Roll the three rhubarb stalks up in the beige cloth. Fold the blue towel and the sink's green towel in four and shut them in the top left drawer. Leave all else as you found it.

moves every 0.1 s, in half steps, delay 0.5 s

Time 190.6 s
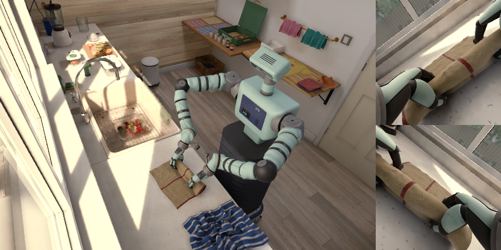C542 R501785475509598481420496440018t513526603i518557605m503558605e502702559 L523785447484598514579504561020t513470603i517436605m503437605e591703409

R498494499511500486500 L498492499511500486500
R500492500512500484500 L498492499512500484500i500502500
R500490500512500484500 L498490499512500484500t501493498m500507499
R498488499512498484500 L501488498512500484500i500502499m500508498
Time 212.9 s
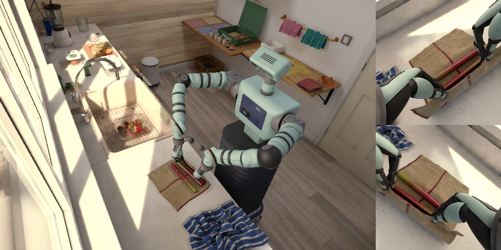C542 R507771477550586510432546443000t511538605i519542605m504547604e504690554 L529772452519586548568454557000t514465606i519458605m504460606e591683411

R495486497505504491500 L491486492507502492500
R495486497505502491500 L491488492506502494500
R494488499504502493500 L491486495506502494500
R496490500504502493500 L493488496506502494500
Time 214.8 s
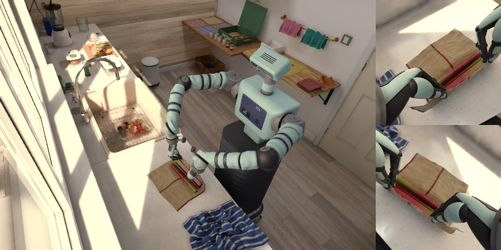C542 R504765475563576515437561452000t511539605i519542605m504547604e505691549 L524765449531576557563438548000t514465606i519458605m504460606e589686411

R497496501 L499494497
R494494499501500498500 L496492495
R491492495 L492492493501500498500
R490492494 L491492492
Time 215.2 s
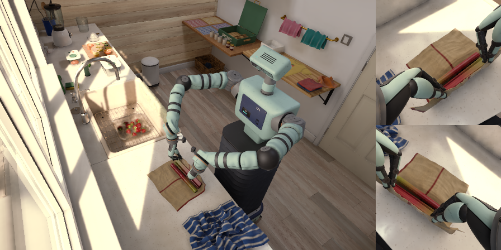C542 R504765476563576515437561452000t511539605i519542605m504547604e505691549 L524765449531576557563438548000t514465606i519458605m504460606e589686411

R490492494501500498500 L491492492
R490490494 L491492492501500498500
R489490496 L491490492
R489492496501500498500 L491490492
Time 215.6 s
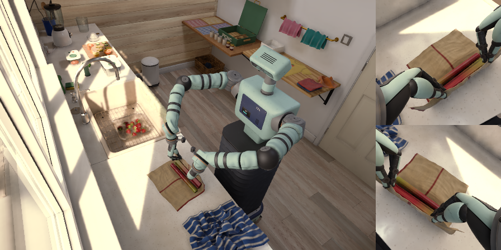C542 R503765475563576516438562452000t511539605i519542605m504547604e505691548 L523765448531576557562438548000t514465606i519458605m504460606e589686412

R490492494 L491490492500500500500
R491492495 L492492493501500498500
R492492498502500501500 L492492493
R494494499 L496492495
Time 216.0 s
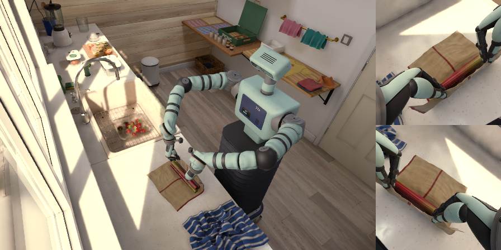C542 R500763473564575516438563453000t511539605i519542605m504547604e506692546 L520763446533575558561437547000t514465606i519458605m504460606e587687413

R498494499500500500500 L499494497
hold
R501496503
hold
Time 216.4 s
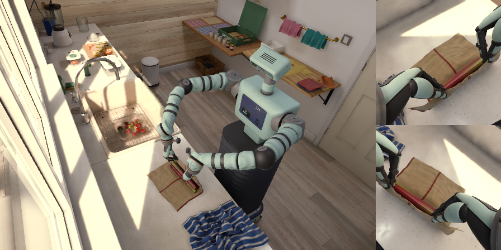C542 R497762471565574517439564453000t511539605i519542605m504547604e507693543 L518762445533574558561436547000t514465606i519458605m504460607e586688414

hold
hold
hold
R499500502 L499500497
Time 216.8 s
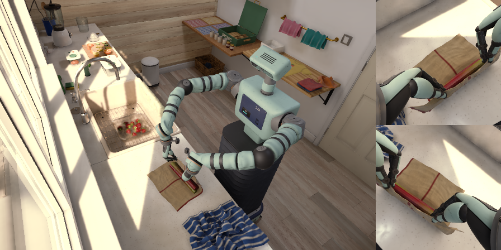C542 R497762471565574517439564453000t511539605i519542605m504547604e507693543 L517762444533574558561436547000t514465606i519458605m504460607e586688414

R496504500 L498504496
R494506499499500502500 L495506497499500502500
R494506499 L493508496
R492508498498500503500 L494508494498500503500
